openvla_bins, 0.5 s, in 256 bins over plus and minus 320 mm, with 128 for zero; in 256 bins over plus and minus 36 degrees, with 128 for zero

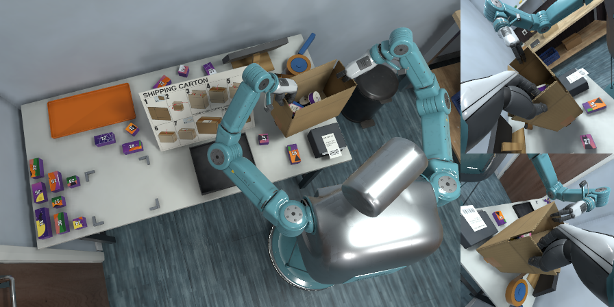R 414 -276 1253, -11 4 99, -90 42 -12, 0, tips 16 41 124, 23 53 125, 4 54 125. L 190 -183 1228, 5 37 93, -90 41 -12, 0, tips 18 -38 124, 25 -51 125, 5 -51 125. Base. Camera 2226, -1 -30 -96

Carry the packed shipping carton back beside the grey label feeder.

132 127 151 131 130 140 0 128 128 128 128 128 128 128 128 128 130 122 153 130 130 139 0 128 128 128 128 128 128 128 128 128 128 128 128
